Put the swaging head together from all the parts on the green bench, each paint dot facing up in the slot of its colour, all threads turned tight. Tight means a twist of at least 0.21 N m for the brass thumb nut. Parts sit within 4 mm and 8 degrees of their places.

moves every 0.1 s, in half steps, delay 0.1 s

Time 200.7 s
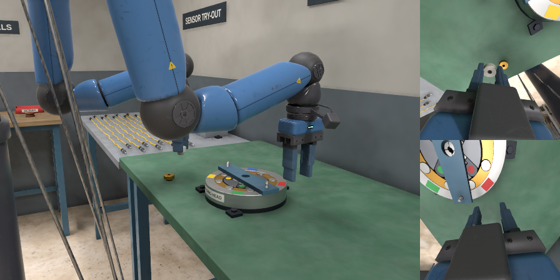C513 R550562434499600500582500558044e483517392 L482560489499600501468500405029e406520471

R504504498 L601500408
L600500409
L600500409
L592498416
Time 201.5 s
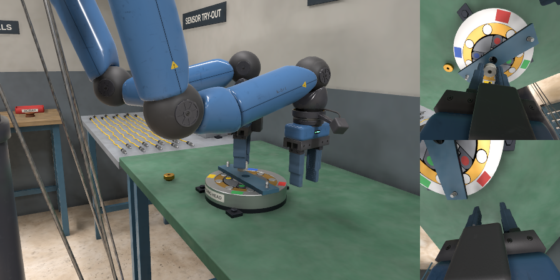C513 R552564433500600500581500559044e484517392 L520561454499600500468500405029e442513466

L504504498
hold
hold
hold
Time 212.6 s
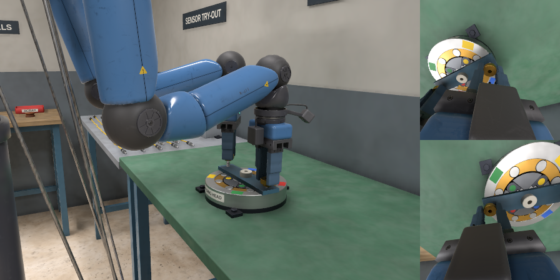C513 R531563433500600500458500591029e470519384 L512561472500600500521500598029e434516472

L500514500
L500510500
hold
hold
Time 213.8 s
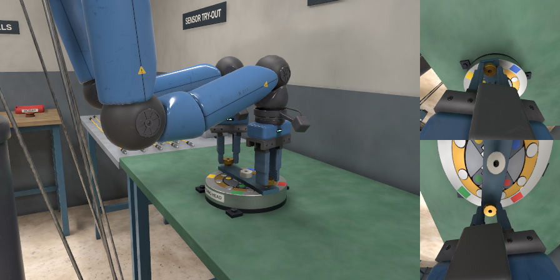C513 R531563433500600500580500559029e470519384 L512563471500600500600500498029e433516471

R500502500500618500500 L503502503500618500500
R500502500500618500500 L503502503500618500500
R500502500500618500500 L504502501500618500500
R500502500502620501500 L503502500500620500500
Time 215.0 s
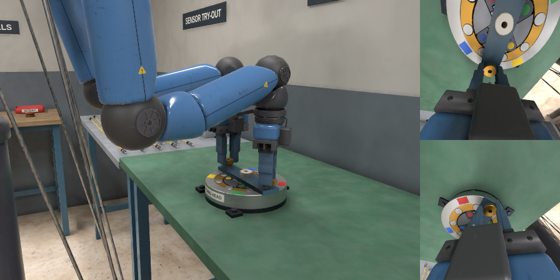C513 R531563433500600500453500412029e470519384 L512564472500600500409500458028e433516472

R500502500500618500500 L503502497500618500500
R500502500500618500500 L503502497498618499500
R500502500500618500500 L503502497498618499500
R500502500500618500500 L501502498500618500500
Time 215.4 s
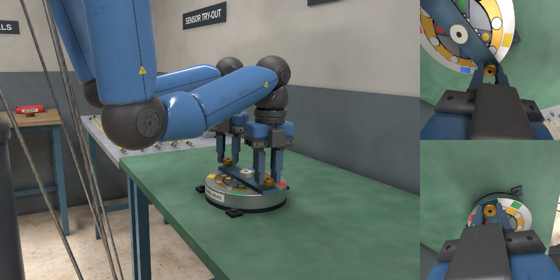C513 R531563433500600500402500482029e470519384 L512564472500600500411500545028e433516472

R500502500500618500500 L501502498500618500500
R500502500500610500510 L501502498500610500510
R500502500500568500509 L501502498500570500500
R500502500500524500500
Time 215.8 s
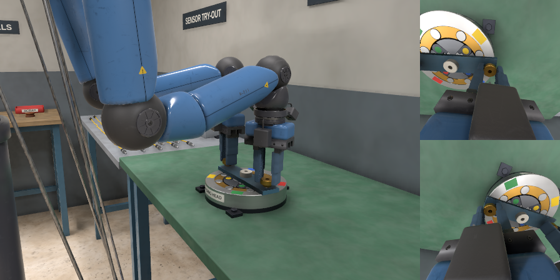C513 R531563433500600500420500560029e470519384 L512564472500600500473500596028e433516472

hold
L501500498500500500500
hold
hold
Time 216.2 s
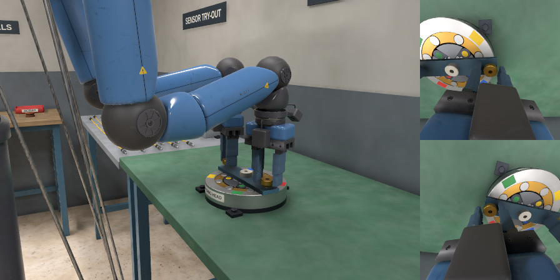C513 R531564433500600500423500563038e470520384 L512564471500600500477500597038e433516471

hold
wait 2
R500500500500450500500 L499500502500450500500
R500500500500400500500 L499500502500400500500
R500500500500384500500 L500500500500384500500
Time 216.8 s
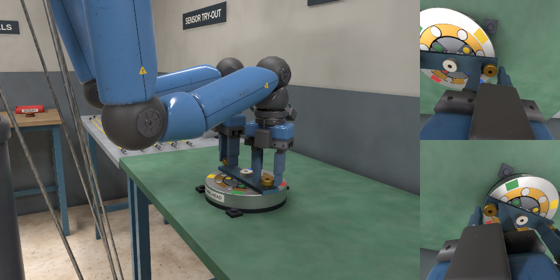C513 R531564433500600500409500541038e470520384 L512564472500600500453500588038e433516472

R500500500500382500500 L500498500500382500500
R500500500500382500500 L500498500500382500500
R498500499500382500500 L500500500500382500500
R498498499500382500500 L500500500500382500500
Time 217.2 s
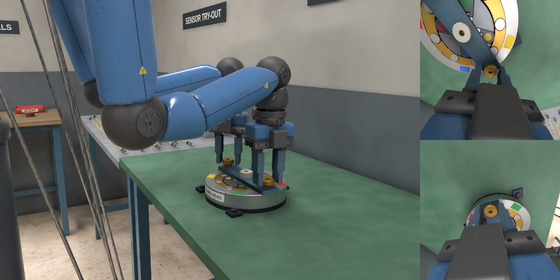C513 R531564433500600500411500455038e470519384 L512564472500600500402500519038e433516472

R500498500500382500500 L500500500500380500500
R500500500500382500500 L500500500500382500500
R500500500500382500500 L498500499500382500500
R500500500500382500500 L498498499500382500500
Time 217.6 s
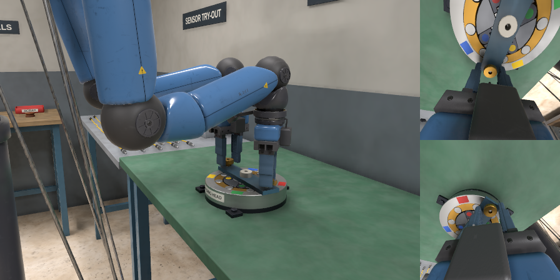C513 R531564433500600500480500402038e470520384 L512564472500600500424500435038e433516472

R500500500500382500500 L500500500500382500500
R500500500500382500500 L500500500500382500500
R500498500500382500500 L500500500500382500500
R500498500500382500500 L500500500500382500500
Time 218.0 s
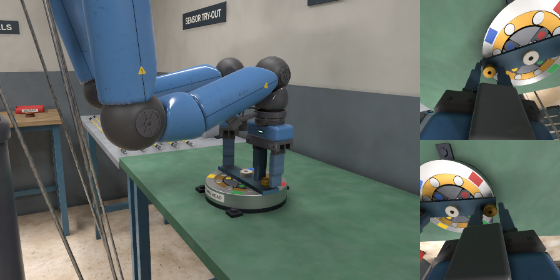C513 R531564433500600500564500423038e470520384 L512564472500600500504500400038e433516472

R500500500500382500500 L500500500500382500500
R500500500500382500500 L500498500500382500500
R500500500500382500500 L500498500500382500500
R500500500498382499500 L500500500500382500500
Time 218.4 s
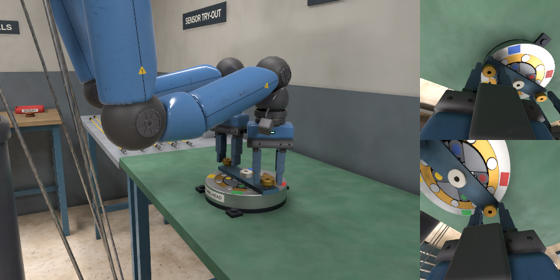C513 R531564433500600500600500502038e470520384 L512564472500600500580500441038e433516472

R500500500498380499500 L500500500500380500500
R498498499500382500500 L500500500500382500500
R498498499500382500500 L500498500500382500500
R500500500500382500500 L498498499500382500500
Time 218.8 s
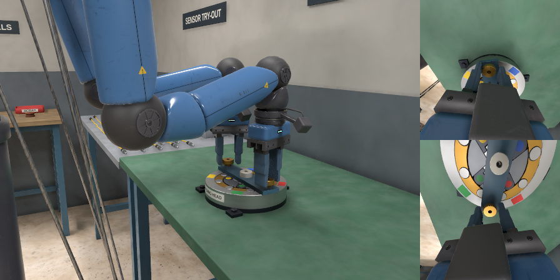C513 R531564433500600500561500579038e470520384 L512564472500600500597500526038e433516472

R500500500500382500500 L498500499501382498500
R500500500500382500500 L500500500500382500500
R500500500500390500462 L500500500500390500461
R500500500500432500500 L500500500500432500500
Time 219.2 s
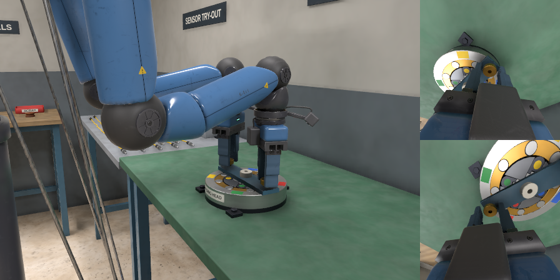C513 R531564433500600500476500597038e470520384 L512564472500600500540500592038e433516472

R500500500500476500500 L500500500500476500500
hold
hold
hold
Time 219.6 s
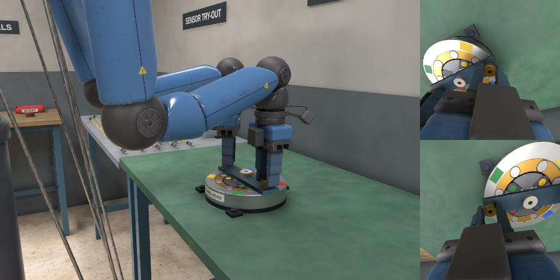C513 R531564433500600500457500590029e470520384 L512564472500600500521500598029e433516472

R500498500500508500500 L500500500500508500500
R500500500500550500500 L500500500500550500500
R500500500500594500500 L500500500500594500500
R500500500500614500500 L500500500500614500500
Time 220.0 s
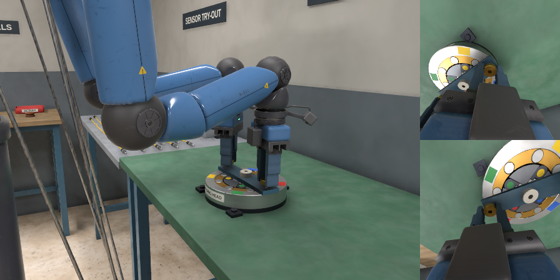C513 R531564433500600500482500598029e470520384 L512564471500600500546500589029e433516472

R500500500500618500500 L500500500500618500500
R500500500500618500500 L500500500500618500500
R500500500500618500500 L500500503500618500500
R500500500500618500500 L502500501500618500500
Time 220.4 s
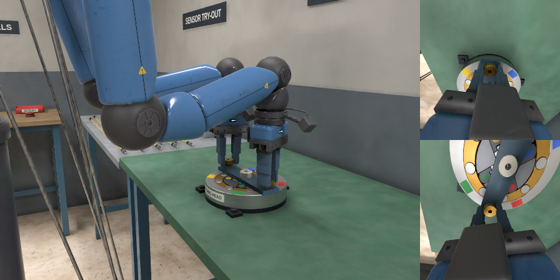C513 R531564433500600500565500576029e470519384 L512564471500600500598500521028e433516471

R500500500500618500500 L503500503500618500500
R499500502500620500500 L503500503500620500500
R499500502500618500500 L503500503500618500500
R500500500500618500500 L504500501500618500500
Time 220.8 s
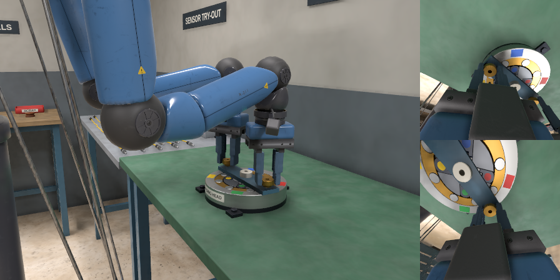C513 R531564432500600500600500496029e470520384 L512564471500600500577500436028e433516471

R502500501500618500500 L504500501500618500500
R502500501500618500500 L504500501498618499500
R502500501500618500500 L506500500498618499500
R502500501500618500500 L506500500500618500500
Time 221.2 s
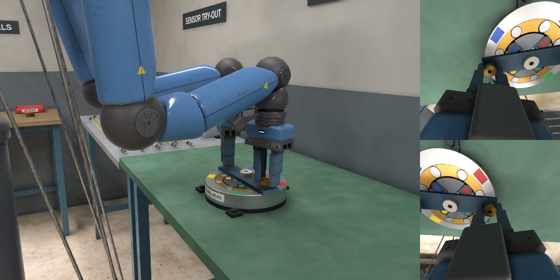C513 R531564433500600500559500419029e470520384 L511564472500600500498500400028e433516472

R502500501500618500500 L506500500498620499500
R502500501500618500500 L505500497498620499500
R502500501500620500500 L505500497498618499500
R502500501500620500500 L505500497498618499500
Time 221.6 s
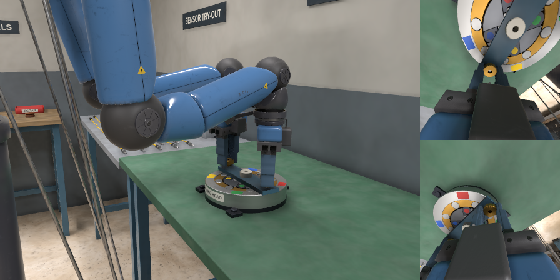C513 R531564433500600500474500403029e470520384 L512564472499600500421500439028e433516472

R503500500500618500500 L504500495498618499500
R501500498500618500500 L504500495498620499500
R501500498500618500500 L503500497498620499500
R501500498500618500500 L501500496498618499500
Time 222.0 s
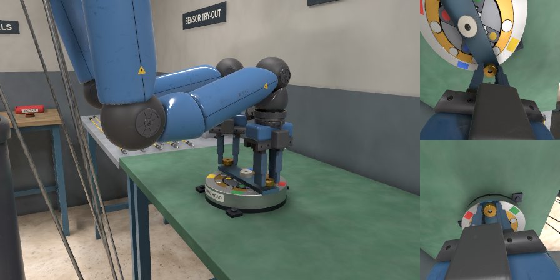C513 R531564433500600500408500460029e470520384 L512564472500600500403500525028e433516472

R501500498500618500500 L501500496500618500500
R501500498500618500500 L501500496500618500500
R501500498500610500510 L500500497499610502510
R500500500500570500509 L500500497499570502500
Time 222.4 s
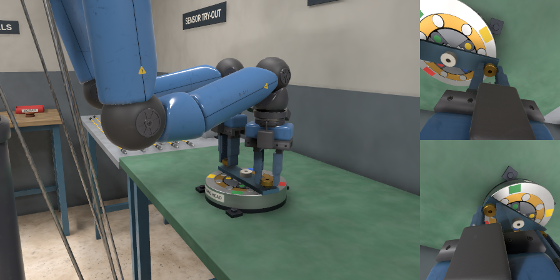C513 R531564433500600500411500546029e470520384 L512564472500600500458500591028e433516472

hold
hold
R498500499500500500500
hold
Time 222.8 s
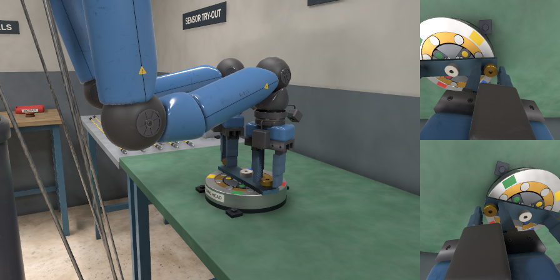C513 R531564433500600500423500563038e470520384 L512564471500600500477500597038e433516472

R500498500
hold
hold
hold
R500500500500450500500 L500498500500450500500
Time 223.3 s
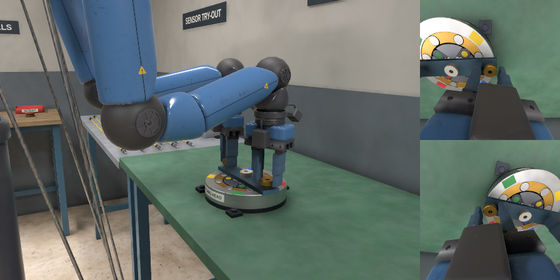C513 R531564433500600500423500563038e470520384 L512564472500600500477500597038e433516472

R500500500500400500500 L500498500500400500500
R500500500500384500500 L500500500500384500500
R500500500500382500500 L500500500500382500500
R500500500500382500500 L500500500500382500500
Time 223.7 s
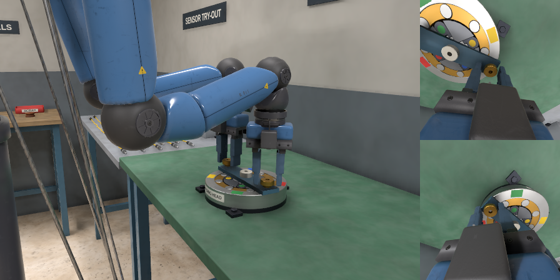C513 R531564433500600500400500509038e470520384 L512564472500600500426500568038e433516472

R498500499500382500500 L500500500500382500500
R498498499500382500500 L498500499500382500500
R500498500500382500500 L498498499502382501500
R500500500500380500500 L500498500502382501500
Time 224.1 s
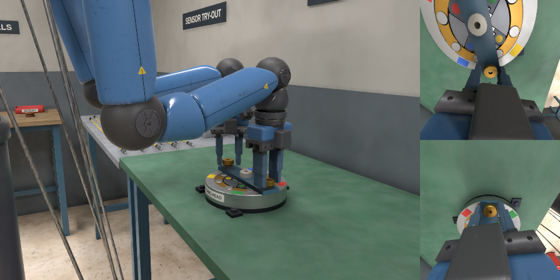C513 R531564433500600500430500428038e470520384 L512564472500600500401500485038e433516472

R500500500500380500500 L500500500500382500500
R500500500500382500500 L500500500500382500500
R500500500500382500500 L500500500500382500500
R500500500500382500500 L500500500500382500500
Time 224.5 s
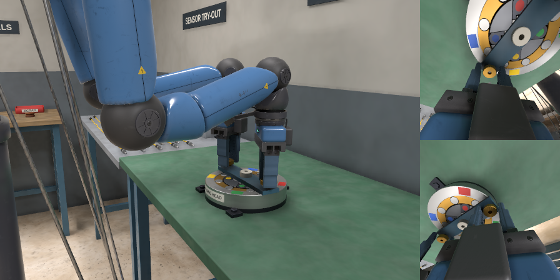C513 R531564433500600500513500401038e470520384 L512564471500600500450500413038e433516472

R500498500500382500500 L499500502500382500500
R500498500500382500500 L499500502500382500500
R500500500500382500500 L500498500500382500500
R500500500500382500500 L500498500500382500500
